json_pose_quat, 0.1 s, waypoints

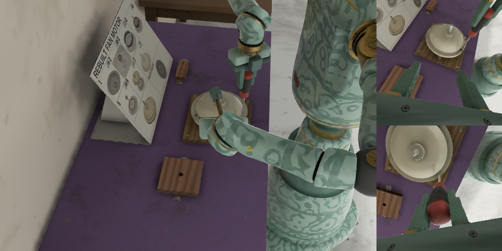R 318 47 221, 0 0 -100, -92 -38 0, 26. L 415 242 257, 0 -76 -64, -100 0 1, 60. Base. Camera 529 1022 1090, -3 -68 -73, -100 4 0
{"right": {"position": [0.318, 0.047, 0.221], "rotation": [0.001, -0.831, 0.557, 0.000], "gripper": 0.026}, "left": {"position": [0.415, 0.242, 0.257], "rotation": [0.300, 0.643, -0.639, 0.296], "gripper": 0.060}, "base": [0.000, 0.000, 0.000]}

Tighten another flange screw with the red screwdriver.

{"right": {"position": [0.319, 0.049, 0.221], "rotation": [0.002, -0.976, 0.216, -0.004], "gripper": 0.000}, "left": {"position": [0.415, 0.242, 0.258], "rotation": [0.301, 0.644, -0.640, 0.293]}, "base": [0.000, -0.001, 0.001]}
